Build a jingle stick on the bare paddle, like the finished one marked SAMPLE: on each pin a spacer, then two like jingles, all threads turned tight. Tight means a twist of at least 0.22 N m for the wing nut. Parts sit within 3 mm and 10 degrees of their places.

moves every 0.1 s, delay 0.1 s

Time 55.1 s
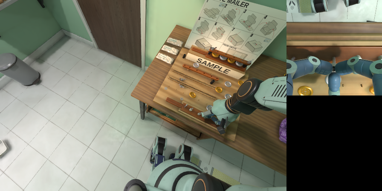C566 R581635288500600500447500585006t500488632i509505633m490505633e558502242

R500506500
R500505500
R500505500
R500505500
R500506500
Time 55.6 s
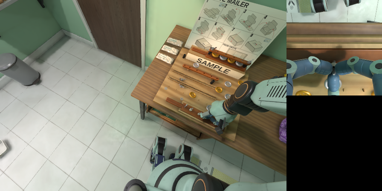C566 R581638288500600500447500585006t500488632i509505632m490504633e560503245

R500506500
R500505500t500502498i498498498m503499498
R500503500t500501500i499500500m501500500
Rt500498500i501501500m499501500
Rt500496500i503502500m496502500
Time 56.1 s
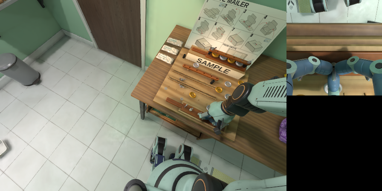C566 R581640288500600500447500585006t500488633i509505633m490505633e560504247

Rt500495500i505503500m495503500
hold
Ri503502500m498502500
R501498501t500493500i507505500m494504500
R502489503t500486500i512508500m488508500
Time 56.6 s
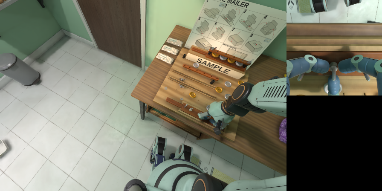C566 R581640288500600500447500585018t500483632i514508632m485508633e560504247

R505483509t500488500
R513487523i507504500
R519495533
R516506528
R509512517
